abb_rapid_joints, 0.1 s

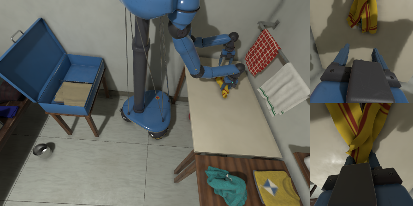R joints -11 27 71 0 -98 -78, 588 -113 308, 0 0 -100, 100 0 0, 39. L joints -11 25 91 10 -106 -83, 587 84 405, 13 -19 -97, -98 11 -16, 70. Torso joints 666. Base. Camera -55 -966 1215, 6 58 -81, 99 3 10
T_ROB_R: MoveAbsJ [-11.4,27.1,70.8,-0.2,-97.8,-78.3], vmax, fine, tool0;
T_ROB_R: g_MoveTo 39.1;
T_ROB_L: MoveAbsJ [-10.7,24.6,91.4,9.6,-106.2,-82.8], vmax, fine, tool0;
T_ROB_L: g_MoveTo 69.8;
Set_torso [665.8];
Set_base [0.0,0.0,0.0];

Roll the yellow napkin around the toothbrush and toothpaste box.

T_ROB_R: MoveAbsJ [-11.4,27.3,70.3,-0.1,-97.7,-78.4], vmax, fine, tool0;
T_ROB_R: g_MoveTo 32.6;
T_ROB_L: MoveAbsJ [-12.3,28.0,84.4,7.9,-104.9,-89.2], vmax, fine, tool0;
T_ROB_L: g_MoveTo 43.8;
Set_base [0.1,-0.1,0.0];
